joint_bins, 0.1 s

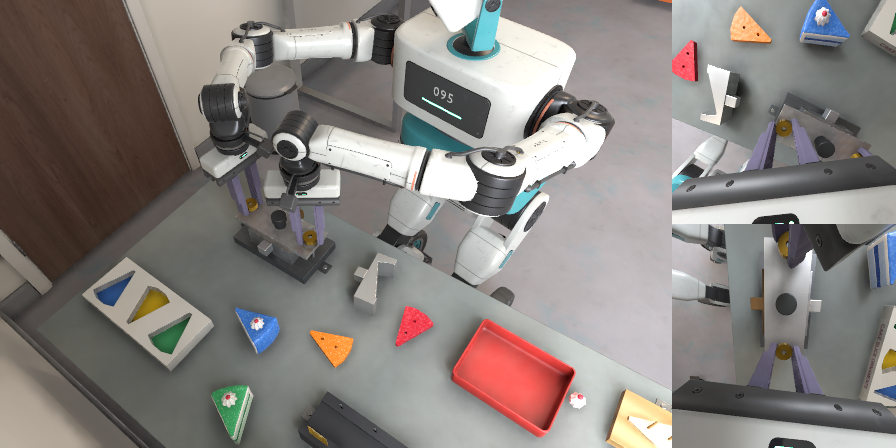R joints 98 33 -82 80 -85 103 -46, 527 -190 89, 0 0 -100, 100 8 0, 29. L joints 106 1 -93 65 -75 95 108, 498 -31 90, 0 0 -100, 70 -72 0, 29. Torso joints 212. Camera 833 434 832, -41 -47 -78, -72 70 -5

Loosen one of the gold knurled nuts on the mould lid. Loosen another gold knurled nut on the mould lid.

127 127 129 128 127 129 86 0 130 128 125 128 131 126 170 0 128
